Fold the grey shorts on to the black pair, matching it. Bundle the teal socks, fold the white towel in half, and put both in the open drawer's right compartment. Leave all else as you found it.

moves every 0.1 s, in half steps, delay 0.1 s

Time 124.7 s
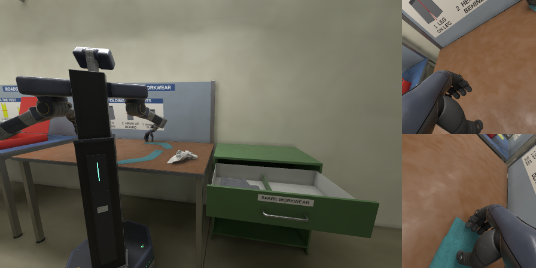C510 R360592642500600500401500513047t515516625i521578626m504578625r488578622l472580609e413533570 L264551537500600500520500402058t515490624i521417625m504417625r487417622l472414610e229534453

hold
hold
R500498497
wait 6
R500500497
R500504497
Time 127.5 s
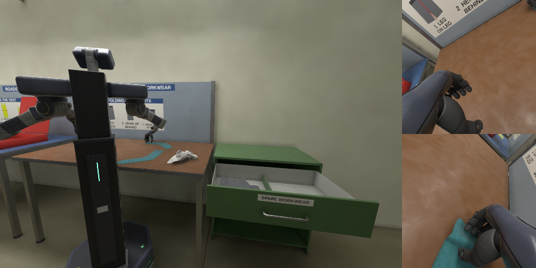C510 R360595642500600500401500514031t515523625i521569625m504568625r488567622l472570609e411534570 L264551537500600500520500402058t515490624i521417625m504417625r487417622l472414610e229534453

R503506497t500506500i500495500m500495500r500494500l500495500
Rt500506500i500495500m500495500r500494500l500495500
Rt500506499i500495500m500495500r500494500l500495500
R502504496t500507499i500495500m500495500r500494500l500495500
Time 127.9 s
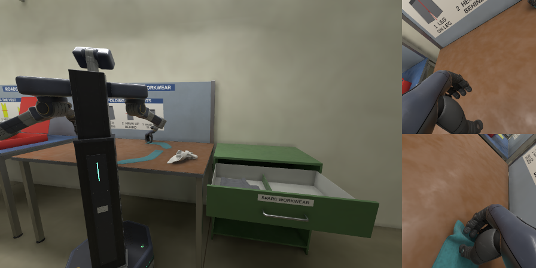C510 R360595642500600500401500514019t515528625i521563625m504562625r488559622l472564609e411534570 L264551537500600500520500402058t515490624i521417625m504417625r487417622l472414610e229534453

Ri500495500m500495500r500494500l500495500
Rt500504500i500495500m500495500r500494499l500495500
R503506497t500504500i500495500m500495500r500494499l500494500
Rt500504500i500495500m500495500r500495500l500494500
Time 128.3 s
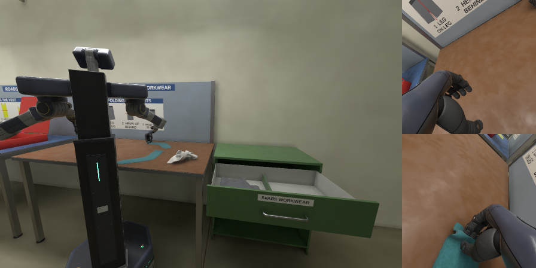C510 R360595642500600500401500514007t515534624i521556625m504556625r488552622l472558609e411534570 L264551537500600500520500402058t515490624i521417625m504417625r487417622l472414610e229534453

Rt500505500i500495500m500495500l500494500
R503504497t500506500i500494499m500495500l501495500
Rt500507500i500494499m500494500
Rt501512497i500493498m500496499
